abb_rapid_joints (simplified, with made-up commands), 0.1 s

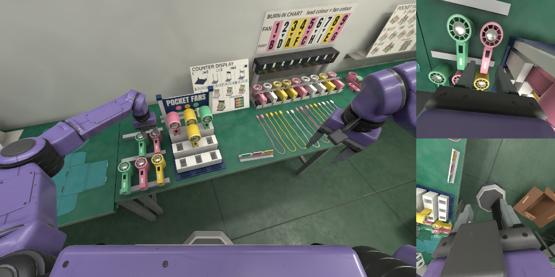R joints 114 87 88 130 55 134 -140, 358 -330 373, 0 0 -100, -71 -71 0, 64. L joints 79 42 87 71 58 93 17, 595 281 138, -1 0 -100, 26 -97 0, 46. Torso joints 834. Base. Head 0 54. Camera 123 0 760, 58 0 -81, 0 -100 0
T_ROB_R: MoveAbsJ [113.6,87.5,87.5,130.0,55.4,133.6,-139.9], v10, fine, tool0;
T_ROB_R: g_MoveTo 63.7;
T_ROB_L: MoveAbsJ [78.9,42.1,86.8,71.4,58.1,92.8,17.1], v10, fine, tool0;
T_ROB_L: g_MoveTo 45.6;
Set_torso [834.5];
Set_base [0.0,0.0,0.0];
Set_head [0.0,54.4];

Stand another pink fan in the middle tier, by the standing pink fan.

T_ROB_R: MoveAbsJ [113.6,87.5,87.5,130.1,55.4,133.6,-139.9], v10, fine, tool0;
T_ROB_L: MoveAbsJ [75.0,38.3,87.0,64.7,58.8,87.7,16.7], v300, fine, tool0;
Set_base [-0.1,0.0,0.0];
